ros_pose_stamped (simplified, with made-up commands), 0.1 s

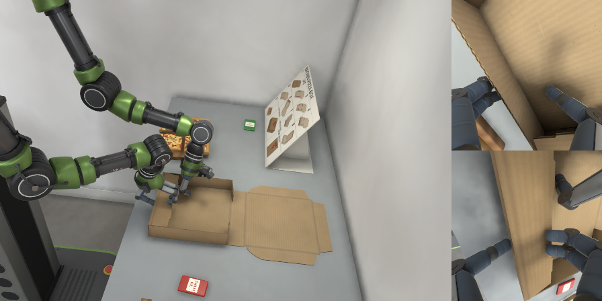R 422 40 856, 35 1 -94, 94 -1 35, 46, tips 0 -30 129, 12 34 125, -12 33 124. L 518 154 838, 11 17 -98, -51 -84 -20, 58, tips 0 38 136, 12 -37 138, -12 -37 137. Base. Camera 599 -809 1828, 1 77 -64, 99 6 9
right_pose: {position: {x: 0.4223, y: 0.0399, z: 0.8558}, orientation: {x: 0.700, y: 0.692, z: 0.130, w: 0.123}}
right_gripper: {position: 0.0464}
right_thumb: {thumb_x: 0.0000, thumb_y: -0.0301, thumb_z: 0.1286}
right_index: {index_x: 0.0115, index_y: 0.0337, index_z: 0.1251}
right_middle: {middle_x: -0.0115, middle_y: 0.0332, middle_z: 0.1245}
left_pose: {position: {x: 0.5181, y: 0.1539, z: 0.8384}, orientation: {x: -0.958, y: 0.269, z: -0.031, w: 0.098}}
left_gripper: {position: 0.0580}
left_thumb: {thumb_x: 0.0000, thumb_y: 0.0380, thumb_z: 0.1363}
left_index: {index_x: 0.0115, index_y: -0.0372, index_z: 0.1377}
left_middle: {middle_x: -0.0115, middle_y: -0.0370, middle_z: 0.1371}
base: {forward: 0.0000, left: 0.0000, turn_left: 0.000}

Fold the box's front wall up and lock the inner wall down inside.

right_pose: {position: {x: 0.4165, y: 0.0387, z: 0.8327}, orientation: {x: 0.698, y: 0.702, z: 0.101, w: 0.099}}
right_gripper: {position: 0.0316}
right_thumb: {thumb_x: 0.0000, thumb_y: -0.0278, thumb_z: 0.1279}
right_index: {index_x: 0.0115, index_y: 0.0293, index_z: 0.1306}
right_middle: {middle_x: -0.0115, middle_y: 0.0285, middle_z: 0.1299}
left_pose: {position: {x: 0.5121, y: 0.1540, z: 0.8255}, orientation: {x: -0.955, y: 0.273, z: -0.027, w: 0.109}}
left_gripper: {position: 0.0733}
left_thumb: {thumb_x: 0.0000, thumb_y: 0.0556, thumb_z: 0.1385}
left_index: {index_x: 0.0115, index_y: -0.0323, index_z: 0.1370}
left_middle: {middle_x: -0.0115, middle_y: -0.0367, middle_z: 0.1371}
base: {forward: -0.0001, left: 0.0000, turn_left: 0.000}
